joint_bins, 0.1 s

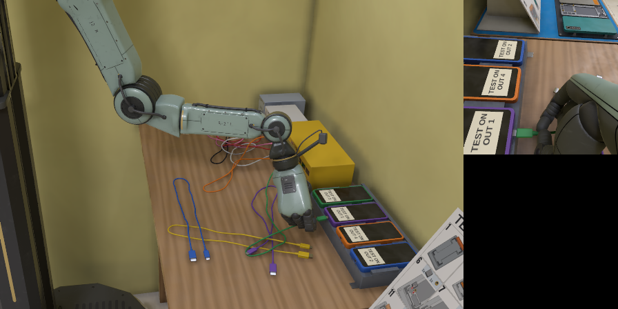R joints 19 17 74 -18 -71 102, 644 -241 34, 48 18 -86, -27 -90 -34, 0, tips 18 49 128, 25 63 132, 8 54 75, -14 52 67. Torso joints 761. Base. Camera 197 -1261 830, 19 85 -49, 98 -19 5

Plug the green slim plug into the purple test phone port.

128 130 126 128 126 128 0 128 129 127 128 127 127 128 128 128 128 128 128 128 128 128 128
